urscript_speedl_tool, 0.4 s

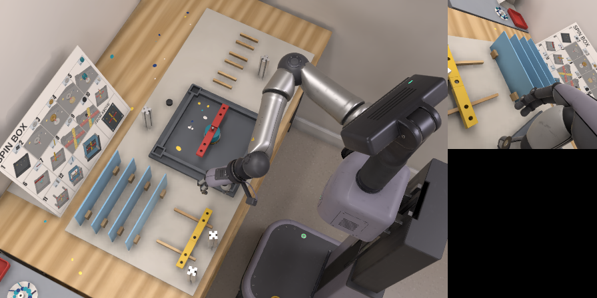R 63 1453 528, 0 100 -2, -100 0 7, 40, tips 13 13 104, 20 65 106, 5 65 105, -9 34 55. Base. Camera 1608, 6 91 41, 100 -6 0

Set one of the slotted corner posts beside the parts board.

speedl(in_tool([0.206, -0.003, 0.015, 0.02, -0.04, -0.29]), a=5)
rq_move(129)
set_thumb([0.000, 0.000, 0.000])
set_index([0.000, 0.000, 0.000])
set_middle([0.000, 0.000, 0.000])
set_ring([0.000, 0.000, 0.000])
set_base([0.000, 0.000, 0.000])
